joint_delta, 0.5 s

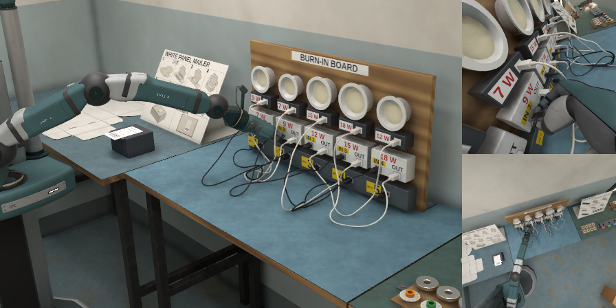R joints -54 58 53 14 87, 530 709 114, -11 87 -48, 95 -5 -31, 1, tips 10 36 123, 16 59 125, 7 45 63. Torso joints 473. Base. Camera 1733 -693 802, -66 65 -38, 72 70 -5

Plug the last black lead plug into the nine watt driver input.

R492518477505501499t508529487i505471486 B500500500
